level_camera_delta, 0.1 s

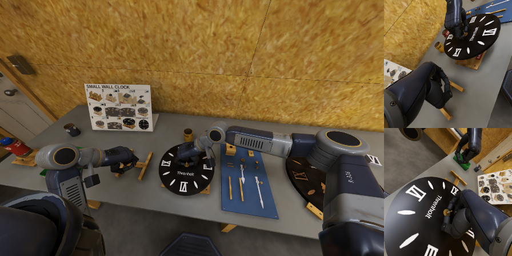R -24 529 297, -1 100 -1, -100 -1 6, 7, tips 17 30 106, 18 61 108, 6 44 66, -10 42 58, -21 41 53. L -256 492 257, 0 100 0, -68 0 -73, 0, tips 17 -41 104, 19 -51 106, 6 -44 64, -10 -42 57, -22 -41 52. Base. Camera 635, 0 70 71, 100 0 0

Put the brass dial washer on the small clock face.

R500501500500500500498t500501499i501497498m500500500r500500499l500500500 L500500500500500500501t501500500i501501500m500500498r500499498l500499498 B500500500
